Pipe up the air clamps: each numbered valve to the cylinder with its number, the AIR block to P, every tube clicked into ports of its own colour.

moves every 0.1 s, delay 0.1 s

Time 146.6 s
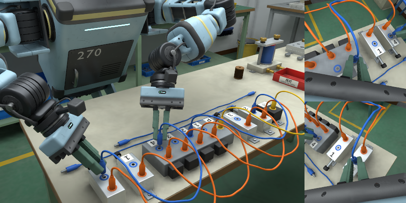C529 R472604363563577492488500401012e365548392 L505602389497576436400500506012e554540483

R501504499 L500504499
R500506500 L500504501
R499510500 L500508502
R498513500 L500510502
L500510502
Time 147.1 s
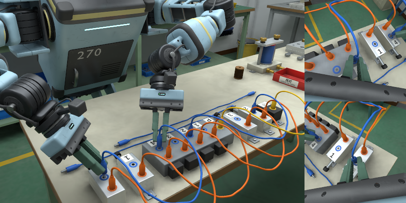C529 R472604363564576492488500401012e365548392 L505603389497576435400500505012e554541483

R499506500
hold
hold
R499510500 L500512501
R499515500 L500517501
R499519500 L500521501
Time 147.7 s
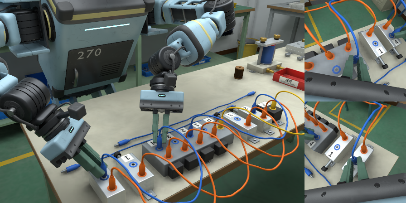C529 R472606363565576492488500401012e365549392 L505604389497575434400500506012e554543483

R499523500 L500525501
R498526500 L500527502
R498528500 L500529503
L500530503
R497528500
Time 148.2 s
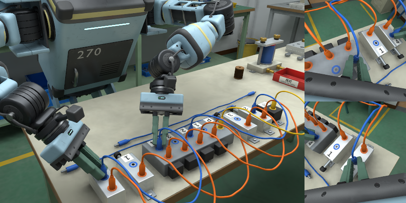C529 R472607363567573490487498401012e365551392 L505605389497572431400501505012e554545483

hold
R497527500 L500528503
R498520500e507498497 L500521502e494499495
R499512500 L500513501
R500505500 L500506500
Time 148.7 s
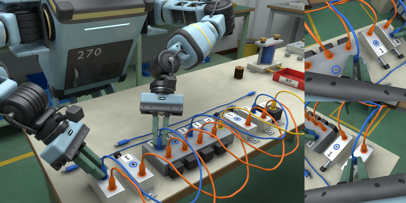C529 R472607363567574491488499401012e365550392 L505605389496573432400500506012e554545483

R500500500 L500500500
R500498500 L500499499
hold
hold
hold
R500499500500500500510 L500500500500500500511
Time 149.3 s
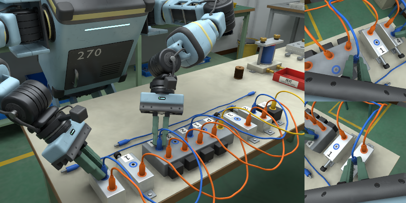C529 R472607363564577492488500401012e366549392 L505605389496576436400500506012e553543482

R500500500 L500501500
hold
R498501500 L501500501
R494496501 L501495505
R489488502 L501488510
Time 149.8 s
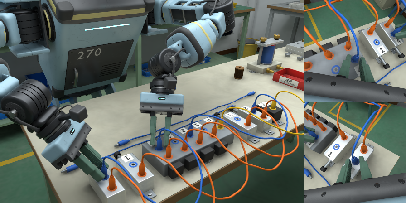C529 R472607363564577492488500401022e366549392 L505605389496576436400500506023e553543482

R485480505 L499480516
R482473507e491497505 L498473520e508479512
R482464513500500501500e480487511 L495466523501500500500e506473514
R483459520499499502500 L494462527503501499500
R491462527498495510500 L507466536509506495500
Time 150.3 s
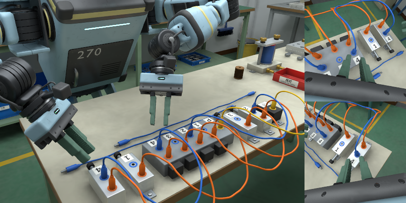C529 R464594366563577492487500401022e357545396 L504593398496576435400500506023e557534488

R500470530496491518500 L524470544515511491500
R507481528495489522500 L536481546520513489500
R510489524495488523500 L540489544521514488500e512485527
R510493521495488523500 L542492542521515488500e510488524
R510494521495489523500 L544493542521515488500e508490522
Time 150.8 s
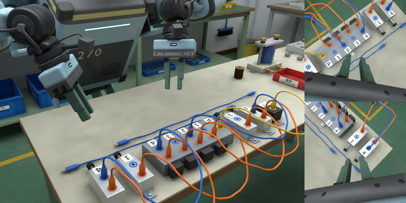C529 R464580380538592493505491401022e366534394 L516579421500592460404511526023e564521503

R511494521495489524500 L545494543522514488500e506493518
R511493520495488524500 L545493542522514488500e506494518
R511493519494488523500 L545492542522515487500e504493516
R510493519494489522500 L545492542522514487500e503494514
R511492519495489523500 L546491542522514488500e504495516
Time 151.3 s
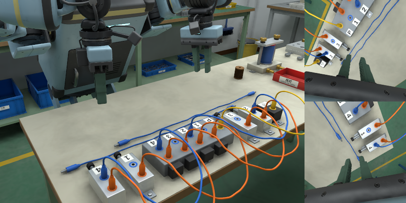C529 R469576391497599487531489406022e394521393 L539575444515599496419514556023e568517514

R511492519495489523500 L546492540521514488500e504495517
R510493517495489521500 L543492537519513488500e503496515
R509492515496490518500 L537492533518512490500e503497514
R506494511497493513500 L528493525514509492500
R504496507498496509500 L519496517509506494500
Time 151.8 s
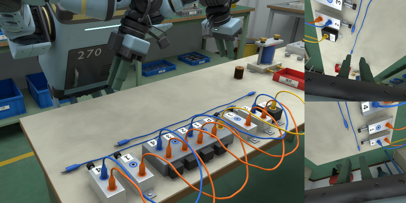C529 R475571401463589473553497415022e420513400 L562570466537589525438504578023e570514523

R502498503499498505500 L510498508505503497500
hold
hold
hold
hold
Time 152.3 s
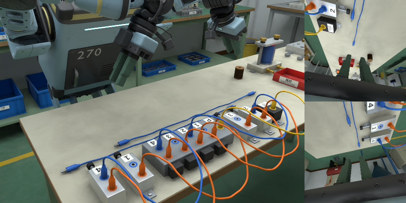C529 R476570403456585470557500418022e425513403 L567569470543585531442500582023e570514525

B500505500
B500512500
B500520500
B501526500
B501530500
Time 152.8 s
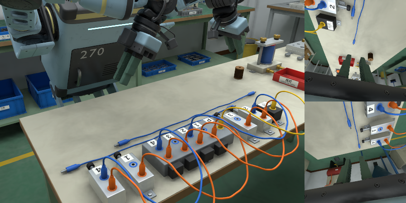C529 R479570405456585470557500418022e429513405 L570569473543585531442500581023e574514528

B501530500
B500526500
B500521500
B500514500
hold
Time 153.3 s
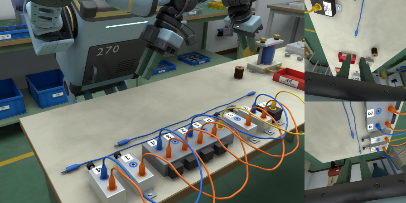C529 R492570414456585470557500418022e441513414 L583569481543585531442500581023e586514536

hold
hold
hold
hold
hold
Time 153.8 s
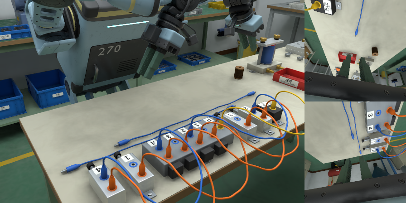C529 R493570415456585470557500418022e442513414 L584569482543585531442500581023e587514537

hold
hold
R499507499499500502500e503497503 L501507500501500498500
R497517499497500505500e508496506 L502517500503500495500
R494531497494500509500e516505505 L503531500507499491500
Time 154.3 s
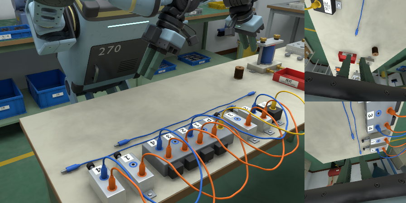C529 R493571415455584470557500418022e443512415 L584570482544584531442500581023e587515536

R491544495491500512500e523517503 L503543499509498488500
R490552494491500513500e526527501 L504551499509499487500
R491552495492500512500e526532501 L505553500508499489500
R493548497494500508500e522531501 L504549502506499492500
R495541498497500504500e513526499 L503541502503500496500
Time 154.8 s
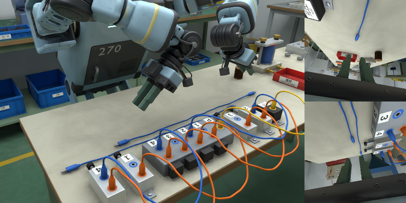C529 R488595412439568459557500418022e455523417 L586593482559568545440500580023e585524520

R497531498e508519499 L502530502
R498521499 L501520501
R499510500 L500511501
R500503500 L500503500
hold
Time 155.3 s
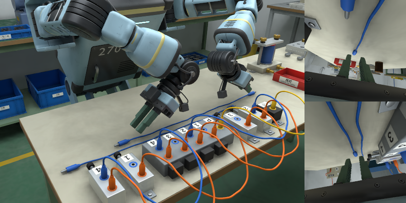C529 R486609412437564457557500418022e459532417 L587608482561564546440500580023e585533515

hold
R500500500
R499500499500500500497 L501500501
R494502496 L506502504
R488505492 L512505509
R482508489 L517508512500501500500
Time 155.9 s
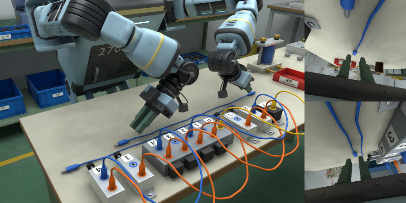C529 R485610411437564457557500418019e459532416 L589609483561564546440500580023e586533516

R480509487500501500500 L520510514
R485509490 L515509511500501500500
R492509495 L508508505
R497509498 L503509502e500502499
R499510500 L501510501
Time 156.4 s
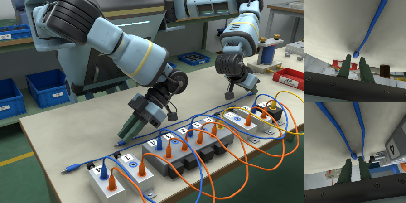C529 R477615405437564457556500417019e453534412 L597613489562564545441500581023e589535522

R500507500 L500506500
hold
R500502500500500500482 L500503500500500500477
hold
L500503500500500501500
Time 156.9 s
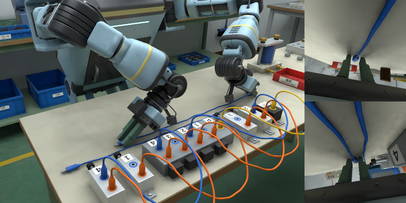C529 R477617405436564457556500417012e453535411 L597615489562564545441501581022e589536521

hold
hold
hold
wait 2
R501493500 L499494501
R502482501501500499500e498486502 L497483500
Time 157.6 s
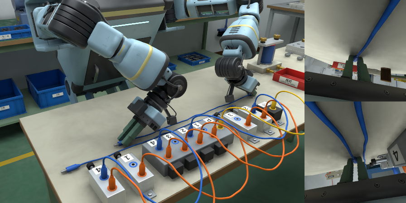C529 R477617406436564457556500417012e453535411 L597615489562564545441500581012e589536521

R504464503501501497500e490472502 L494464496497499502500
R505453506501503493500e484466502 L489452493494497503500
R506456509501507486500 L481456489488494507500
R508465510502510479500 L474465485482491511500
R508473510503511475500 L472473483479490513500
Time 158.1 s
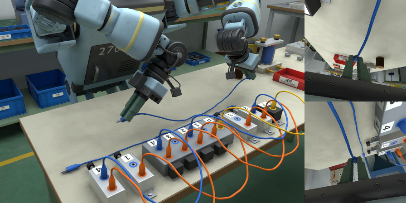C529 R480597409445575463549493413012e446522412 L590595485554575539436506576012e589526528

R508477510504512474500 L472477482479490514500e503491520
R508478511504512474500 L472478482478489514500e503493520
R509478510503512475500 L473478482478489514500e503495520
R510476510503512475500e461499494 L473477481478490514500
R509476509504511474500e461507493 L473476481478490514500
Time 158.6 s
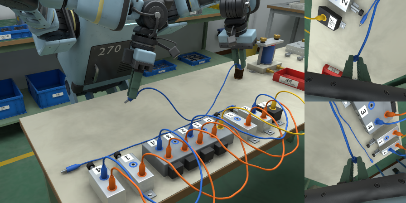C529 R485584414481595476522481404012e425514408 L575582475527596510420516557012e591521539

R509476508504511474500e462508495 L472475481479490514500e505505516
R509476508503512475500e466513495 L473475481479490513500e506510513
R510475509503512475500e468513496 L474475481478490513500
R510476507503511475500e468507500 L475476480478490514500
R511477505503511474500e471506502 L476477478478490514500
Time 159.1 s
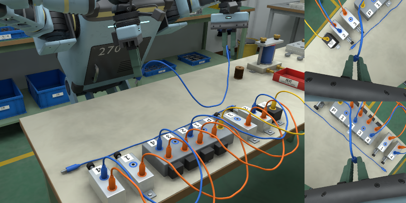C529 R490570419524595482491484402012e405519405 L560569464504596472407514533012e593523547

R514482500504511474500 L479482474479490514500
R521496488504511476500 L488496464480491513500
R527512476503510479500 L499512456482492511500
R530529467501506487500 L512529454488495507500
R529541462500502495500e514523491 L521542457e503522478
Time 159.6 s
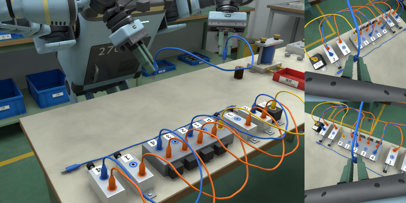C529 R501568413558578479467499405012e394527404 L555567445492579439401501514012e595529548

R526547463e518521492 L524548462498500500500e500519475
R521547468e518521493 L522548469
R513545479e513522494 L515545480
R507540490e508520496 L508541491e500509493
R503532496e504515498 L503532497e500516494
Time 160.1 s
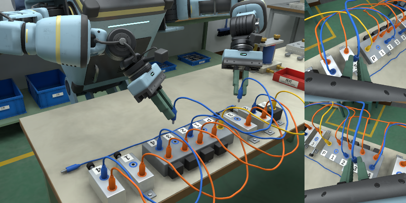C529 R512592397560577479467500406012e403539400 L565591429491577436401500514012e595540537

R500524499500500500500e501511499 L501524500e501518496
R500511500 L501512501
hold
hold
L500501500
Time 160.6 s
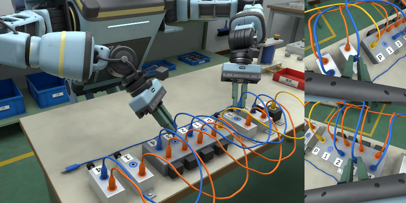C529 R512601397560577479467500406012e404544399 L565599429492577437401500513012e595545535

hold
hold
hold
hold
hold
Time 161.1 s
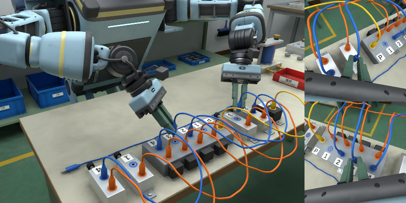C529 R512601397560577479467500406012e404544399 L565599429492577437401500513012e595545535

hold
hold
R500503500 L500502500
R500506499 L500505499
R500507499 L500506498
R502505499 L500505497
